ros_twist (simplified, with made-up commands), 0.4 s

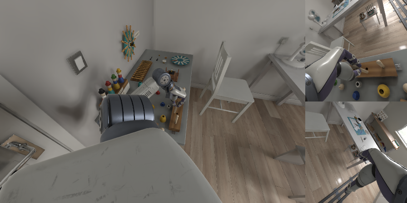R 622 67 1240, 0 0 -100, 100 0 0, 96, tips 15 -12 123, 21 106 124, 4 106 125, -13 107 122, -28 104 102. L 360 443 912, -1 0 -100, -98 22 1, 3, tips 15 -36 124, 23 -53 125, 6 -55 125, -10 -43 55, -22 -42 50. Base. Head 71 48. Camera 77 74 1435, 22 63 -75, 94 -33 0

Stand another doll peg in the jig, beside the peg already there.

right_twist: {linear: {x: 0.000, y: 0.000, z: 0.000}, angular: {x: 0.00, y: 0.00, z: 0.00}}
right_gripper: {position: 0.096}
right_thumb: {thumb_x: 0.000, thumb_y: 0.000, thumb_z: 0.000}
right_index: {index_x: 0.000, index_y: 0.000, index_z: 0.000}
right_middle: {middle_x: 0.000, middle_y: 0.000, middle_z: 0.000}
right_ring: {ring_x: 0.000, ring_y: 0.000, ring_z: 0.000}
right_little: {little_x: 0.000, little_y: 0.000, little_z: 0.000}
left_twist: {linear: {x: 0.022, y: -0.002, z: -0.015}, angular: {x: 0.00, y: 0.00, z: 0.00}}
left_gripper: {position: 0.000}
left_thumb: {thumb_x: -0.004, thumb_y: -0.002, thumb_z: 0.000}
left_index: {index_x: 0.000, index_y: 0.000, index_z: 0.000}
left_middle: {middle_x: 0.000, middle_y: 0.000, middle_z: 0.000}
left_ring: {ring_x: 0.000, ring_y: 0.000, ring_z: 0.000}
left_little: {little_x: 0.000, little_y: 0.000, little_z: 0.000}
cmd_vel: {linear: {x: 0.000, y: 0.000}, angular: {z: 0.000}}
head: {pan: 0.00, tilt: 0.00}
